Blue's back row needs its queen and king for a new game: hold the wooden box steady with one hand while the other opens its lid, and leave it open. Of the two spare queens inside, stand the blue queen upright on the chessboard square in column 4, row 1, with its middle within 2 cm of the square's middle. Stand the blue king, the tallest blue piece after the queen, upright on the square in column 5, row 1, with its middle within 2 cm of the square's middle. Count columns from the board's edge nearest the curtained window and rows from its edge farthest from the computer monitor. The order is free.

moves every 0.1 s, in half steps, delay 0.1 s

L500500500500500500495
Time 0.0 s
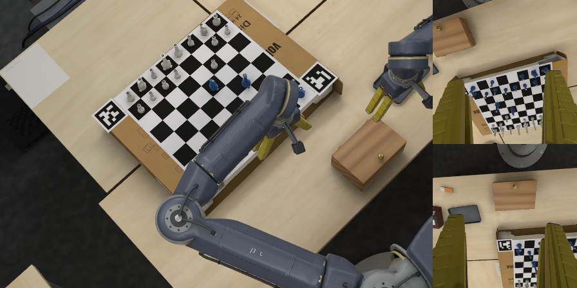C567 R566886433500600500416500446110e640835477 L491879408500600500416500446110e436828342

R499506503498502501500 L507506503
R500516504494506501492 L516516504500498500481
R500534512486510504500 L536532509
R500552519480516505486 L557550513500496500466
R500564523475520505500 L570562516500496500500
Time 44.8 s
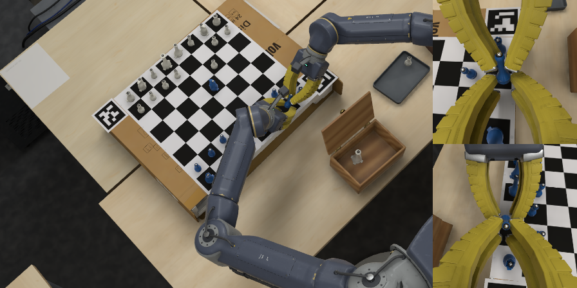C567 R499935464454572448431507572006e606870469 L494942458541577550577500436017e449893345

L501500502500500500514
hold
hold
hold
hold
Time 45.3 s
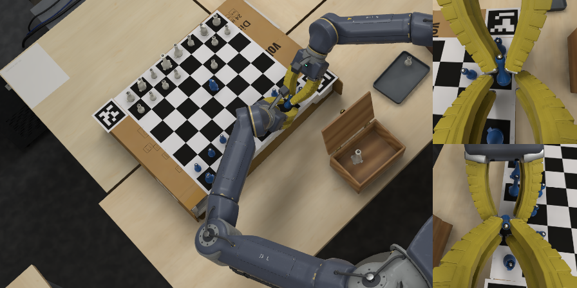C567 R499935463454572448430507572006e606870469 L494942458541577550577501436033e449893345

hold
L498498497
L495494491
L488484484
L481470476
L474454469
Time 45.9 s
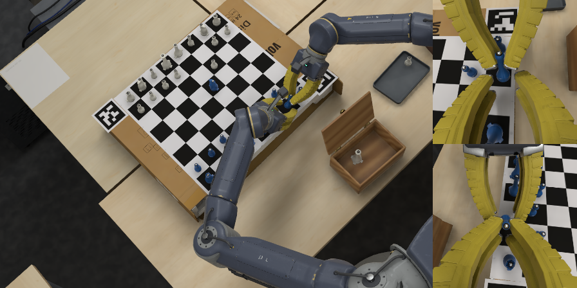C567 R499935463454572448431507572006e606870469 L493941456540577550577501436033e448893343

L468438463
L465430458e470466457
L462428453
R499500498502500499500 L458438446
R495502496507500496500 L452454436
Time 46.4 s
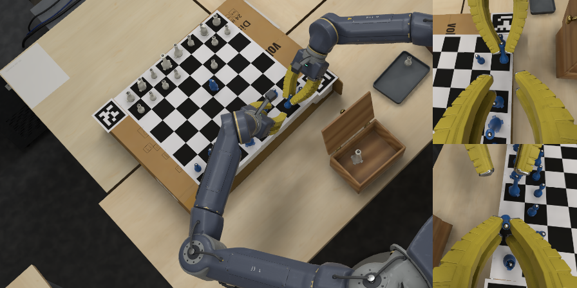C567 R499935463454572448431507572006e606870469 L484924446540577550577501437033e439884333

R488502491513498490500 L445468428
R480506486519498484500 L442476423
R474510483524498481500 L442480423
R473516481528498481500 L444480422
R473520481530498480500 L441480421
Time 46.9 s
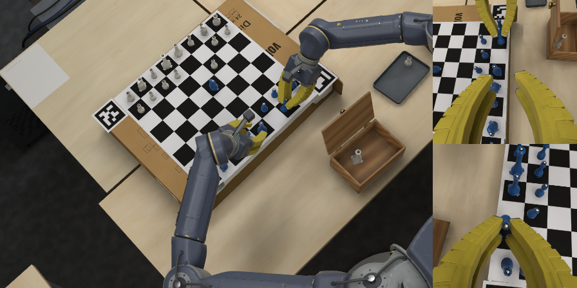C567 R495937461462582458430505571006e598863468 L469915426540577550577501436033e433876312

R474524483527498479500 L441478421
R477524486522498482500 L443480425
R485518490516498488500 L445480428
R492510495510500494500 L456484438
L470490457
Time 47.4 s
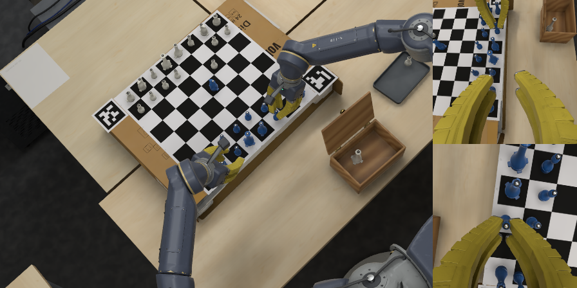C567 R489942457476594475429501571006e583856461 L455910407540577550577501436033e431868290

L482494478
L493496492
hold
L500500500
hold
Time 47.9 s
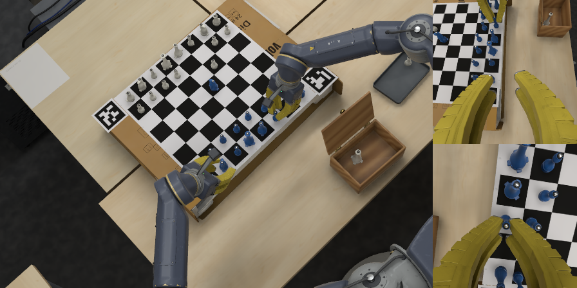C567 R488943456478595478429500571006e582856461 L449907399541577550577501436033e431866284

R500502500
R500506500
R499510498
R498512501
R498512501
R500510500
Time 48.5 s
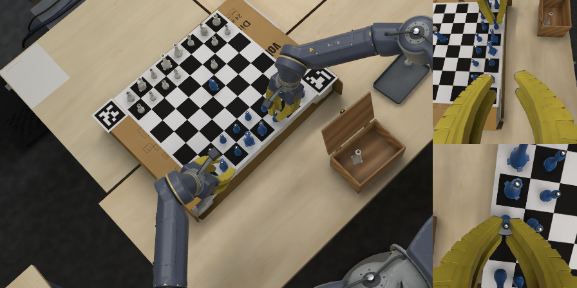C567 R488945457478595478429500571006e581857460 L449907399541577550577500436033e431866284

hold
hold
hold
R500500500500500500516
hold
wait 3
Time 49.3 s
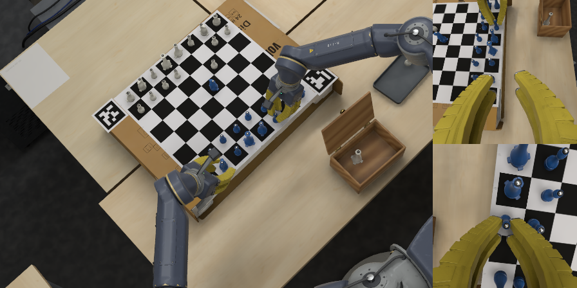C567 R488946456478595478429500571015e581858460 L449907399541577550577500436033e431866284

hold
R500496500
R501488502
R504472502
R509456504
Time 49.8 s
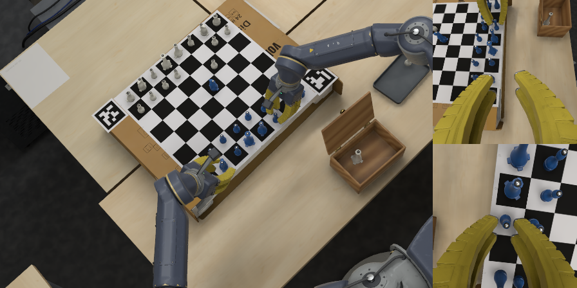C567 R488945457478595478429500571023e581857461 L449907399541577550577500436033e431866284

R520444509
R534436514
R551434519
R565440526
R574452535
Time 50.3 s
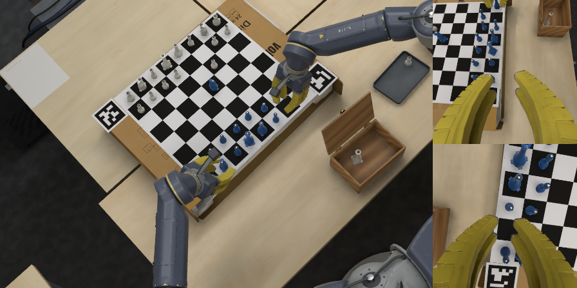C567 R496930459478595479430499571023e591846466 L449907399541577550577500436033e431866284

R580462540
R584468543
R586472546e580470520
R586472546
R585472545
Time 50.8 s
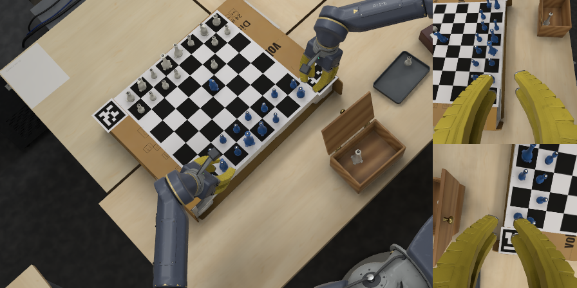C567 R518919470477595479430499571023e613836474 L449907399541577550577501436033e431866284

R582472544
R581474542
R567478537
R547486523
R524492513
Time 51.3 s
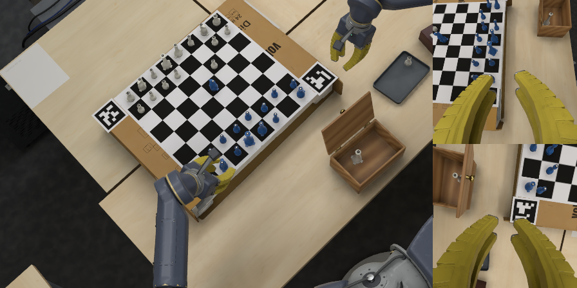C567 R539912481477595478430499571023e633831476 L449907399541577550577501436033e431866284

R510496505
hold
hold
hold
hold
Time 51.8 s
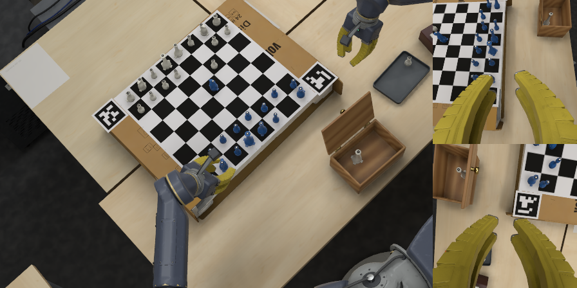C567 R543911483478595478429500571023e636831476 L449907399541577550577500436033e431866284

hold
hold
hold
hold
hold
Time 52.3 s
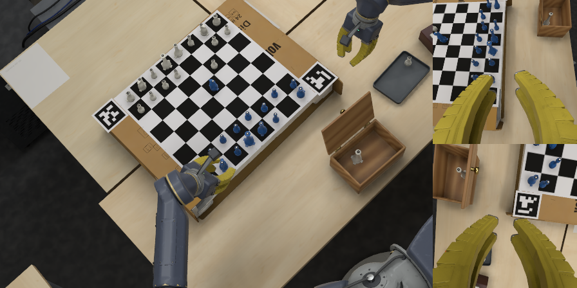C567 R543911483478595478429500571023e636831476 L449907399541577550577500436033e431866284

done
